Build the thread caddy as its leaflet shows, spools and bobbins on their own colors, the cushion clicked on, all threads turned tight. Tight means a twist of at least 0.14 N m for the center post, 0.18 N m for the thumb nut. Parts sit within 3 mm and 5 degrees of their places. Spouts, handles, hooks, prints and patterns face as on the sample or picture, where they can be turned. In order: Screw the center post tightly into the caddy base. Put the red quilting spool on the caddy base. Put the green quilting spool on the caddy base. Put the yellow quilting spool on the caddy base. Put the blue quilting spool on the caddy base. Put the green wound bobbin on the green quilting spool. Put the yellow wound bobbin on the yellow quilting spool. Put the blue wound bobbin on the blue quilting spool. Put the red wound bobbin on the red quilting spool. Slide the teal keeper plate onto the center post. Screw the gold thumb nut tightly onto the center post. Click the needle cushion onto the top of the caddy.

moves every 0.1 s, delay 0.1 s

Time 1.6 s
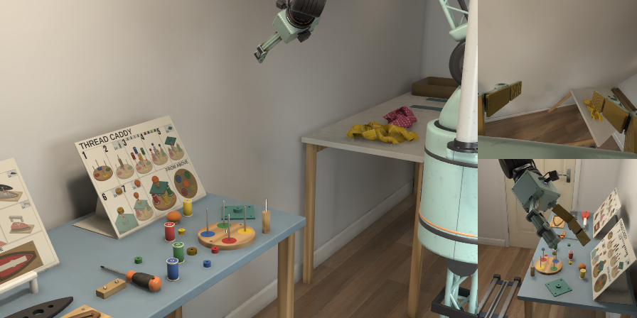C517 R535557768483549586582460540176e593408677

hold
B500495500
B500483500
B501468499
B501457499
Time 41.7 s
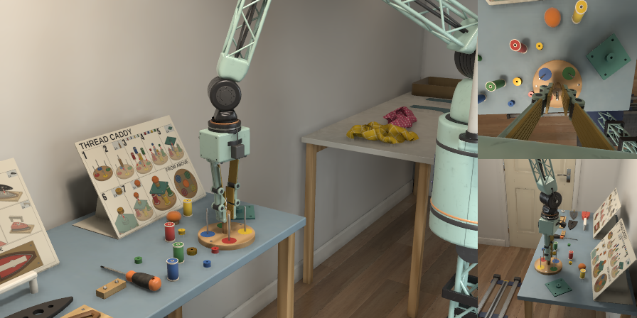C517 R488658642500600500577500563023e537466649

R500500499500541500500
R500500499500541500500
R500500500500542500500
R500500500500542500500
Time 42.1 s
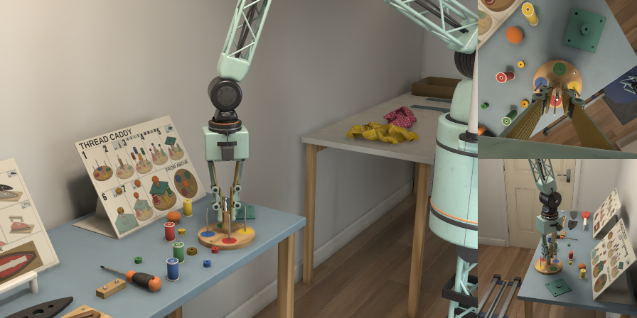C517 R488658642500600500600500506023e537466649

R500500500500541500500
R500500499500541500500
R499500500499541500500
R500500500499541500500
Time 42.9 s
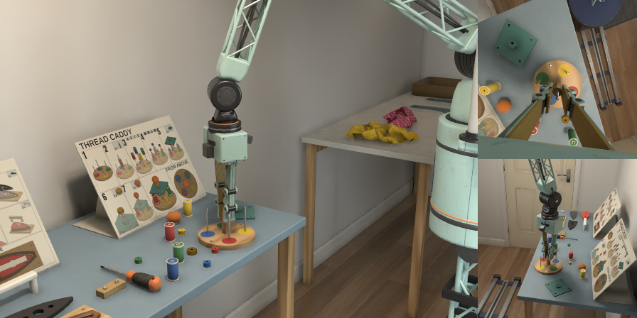C517 R488658642500600500537500407023e537466648

R499500500500541500500
R499500500500541500500
R500500500500541500500
R500500500500541500500
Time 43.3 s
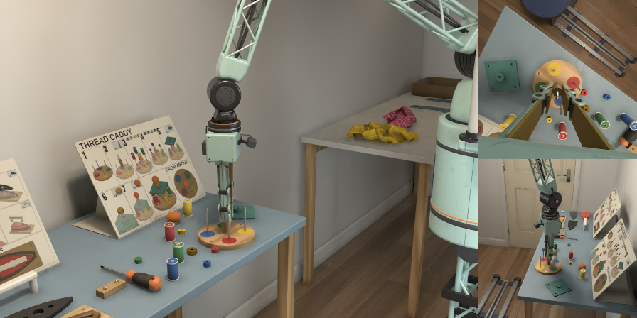C517 R488658642500600500476500403023e536466649

R499500500500542500500
R499500500500541500500
R500500500500541500500
R500500500500541501500
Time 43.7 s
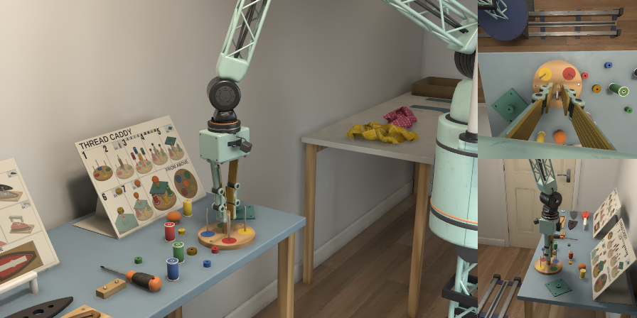C517 R488658642501600500424500435023e536466649

R500499500500542500500
R499499500500542500500
R500499500500541500500
R500499500500541500500
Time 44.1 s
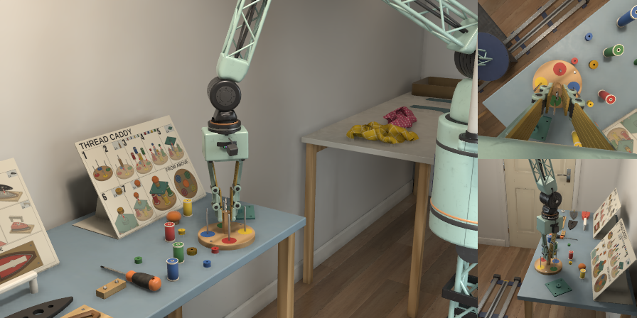C517 R488658642500600500400500492023e537466649

R500499500500541500500
R500499500500541500500
R500499500500542500500
R500499500500542500500
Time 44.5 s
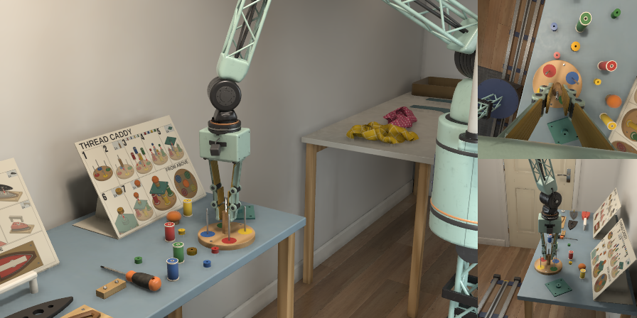C517 R488658642500600500414500552023e537466649

R500499500500541500500
R500499500500541500500
R500499500500530500500
R500499500500513500500
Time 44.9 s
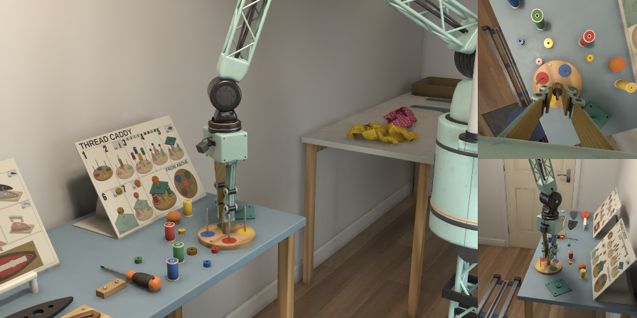C517 R488658642500600500460500592023e537466649

R500499500500503500500
hold
R500499500500500500510
R500499500500500500509
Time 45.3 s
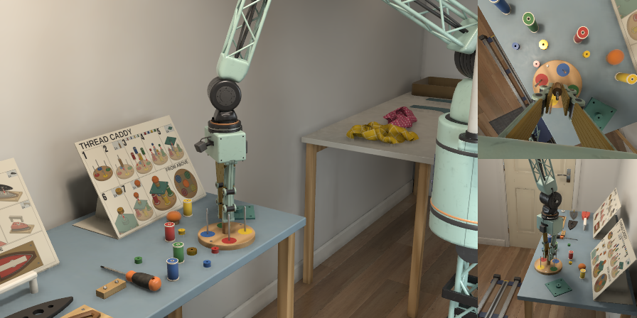C517 R488658642500600500465500594023e536466649

hold
hold
hold
R500501500500489500500
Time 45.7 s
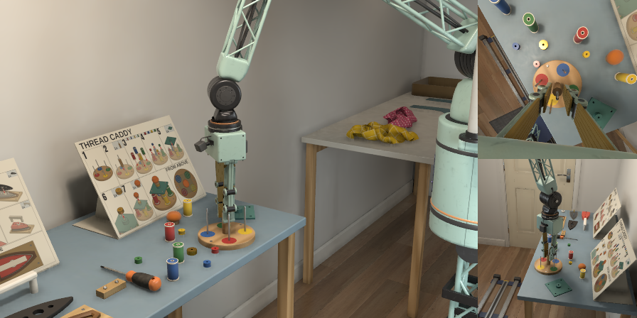C517 R488658642500600500465500594033e537466649

R500500500500473500500
R500500500500462500500
R500500500500459500500
R500500500500459500500
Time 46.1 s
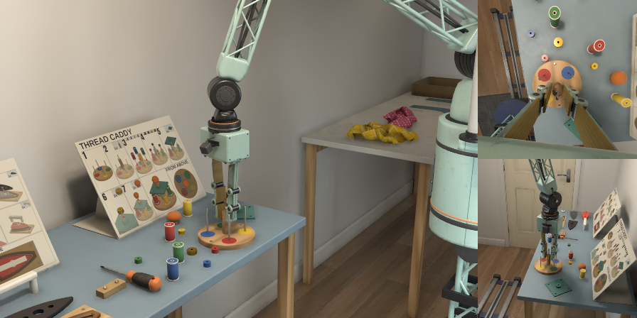C517 R488658642500600500430500571033e537466649

R500500500500460500500
R500500500500460500500
R500500500500459500500
R500500500500459500500
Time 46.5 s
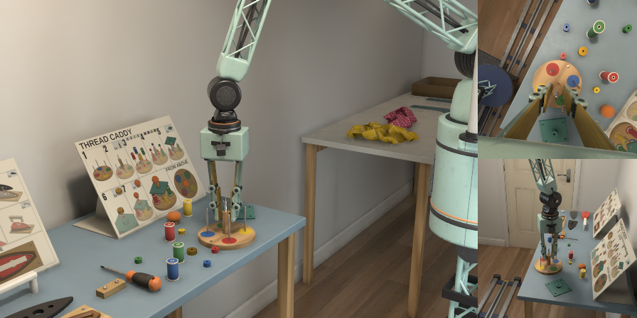C517 R488658642500600500402500518033e537466649

R500500500500459500500
R500500500500460500500
R500500500500460500500
R500500500500460500500
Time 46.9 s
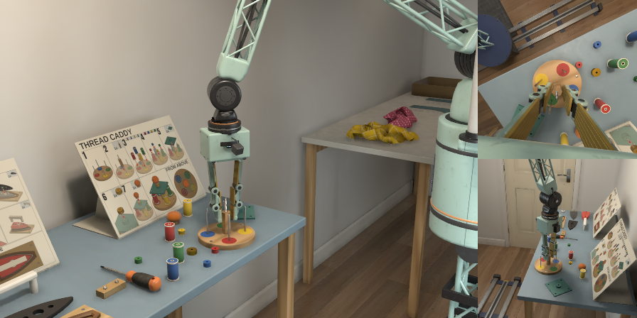C517 R488658642500600500409500458033e537466649

R500500500500459500500
R500500500500459500500
R500500500500464500500
R500500500500480500500
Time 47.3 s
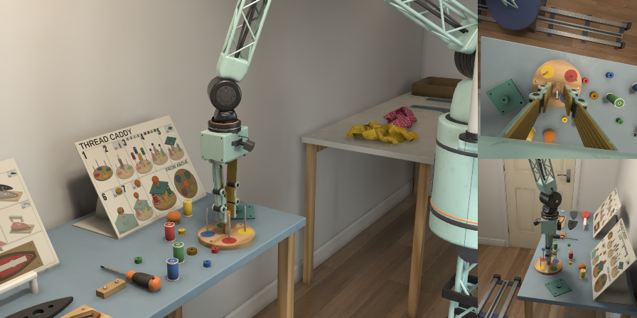C517 R488658642500600500450500413033e537466649

hold
hold
R500500500500501500467
hold
R500500500500500500500
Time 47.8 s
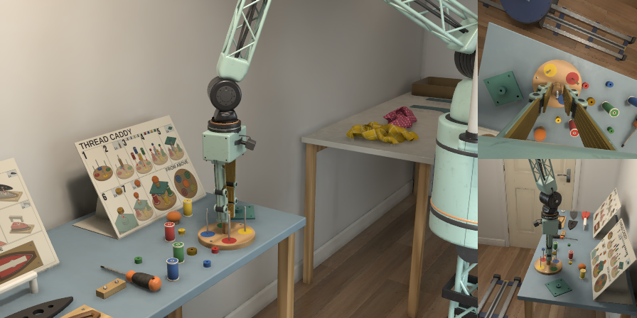C517 R488658642500600500460500408033e537466649

hold
hold
R500500500
hold
hold
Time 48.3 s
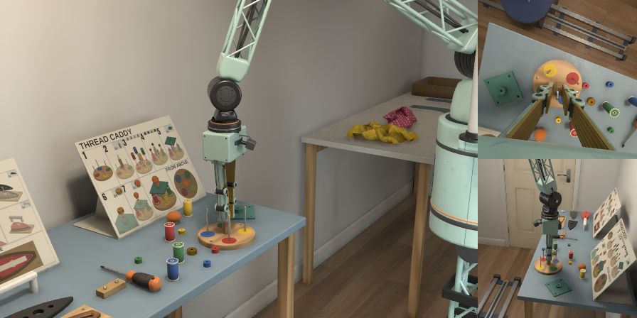C517 R488658642500600500460500408023e537466649

R500500500500517500500
R500500500500534500500
R500500500500541500500
R500500500500540500500
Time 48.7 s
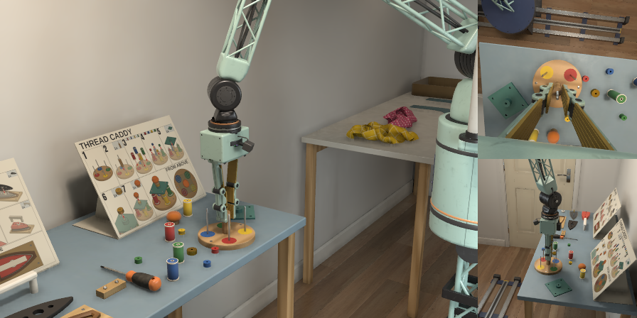C517 R488658642500600500432500426023e537466649

R500500500500540500500
R500500500500540500500
R500500500500541500500
R500500500500541500500
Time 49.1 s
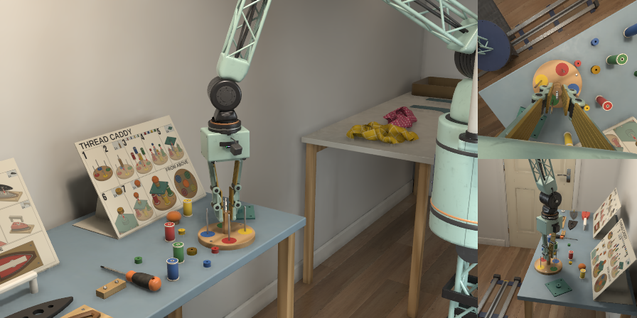C517 R488658642500600500402500478023e537466649

R500500500500541500500
R500500500500540500500
R500500500500540500500
R500500500500540500500
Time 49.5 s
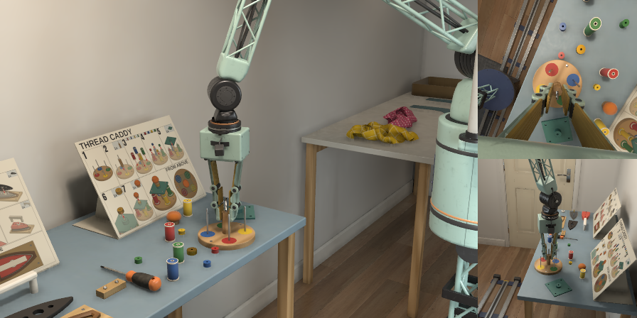C517 R488658642500600500408500538023e537466649

R500500500500541500500
R500500500500541500500
R500500500500541500500
R500500500500531500500
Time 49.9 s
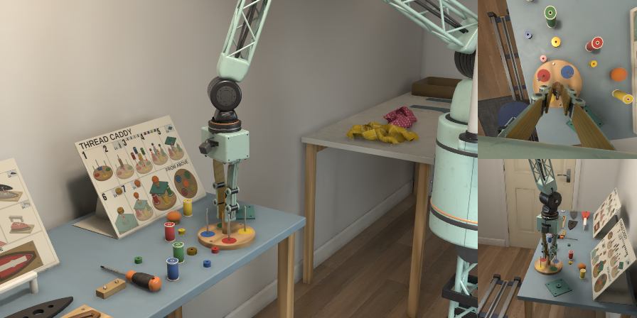C517 R488658642500600500446500584024e537466649

R500500500500515500500
hold
hold
R500500500500500500510
R500500500500500500509
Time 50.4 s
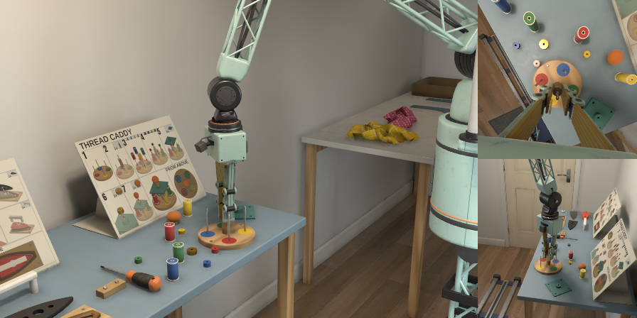C517 R488658642500600500464500593023e537466649

hold
hold
hold
hold
R500487500499500499500
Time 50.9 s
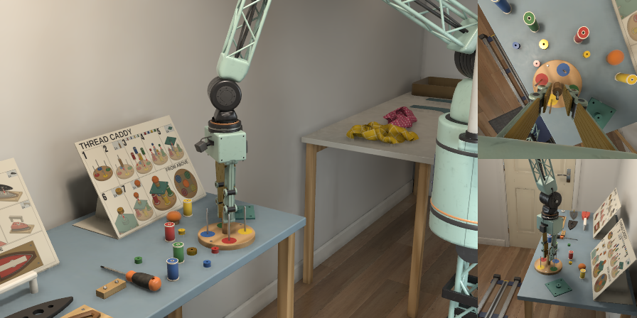C517 R488658642500600500464500593033e537466649

R499475500497499498500
R496472500493498497500
R492479499488498496500
R490483499485497495500
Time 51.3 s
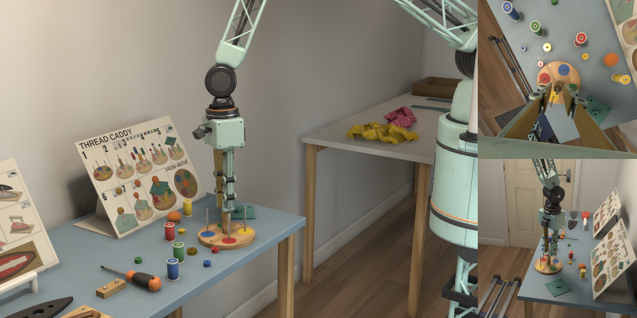C517 R487649641503600493463507593033e540461652

R489484499484497496514
R482491498483498500500
R476499497482499505500
R475502498481499507500
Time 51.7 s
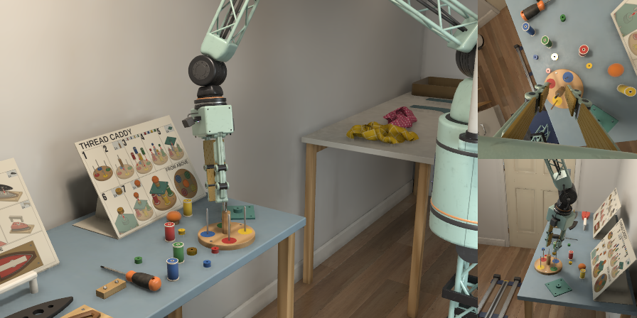C517 R481644641506596472460528587047e538461664

R475502499482500509500
R475502499486501513500
R477502498490503515500
R479501499492504516500
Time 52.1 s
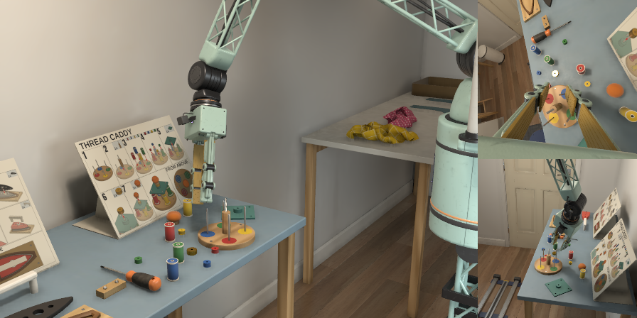C517 R470644640493588453454539580047e535467675

R479502500493504516500
R481502500496504516500
R483501500500504515500
R484502500502505515500
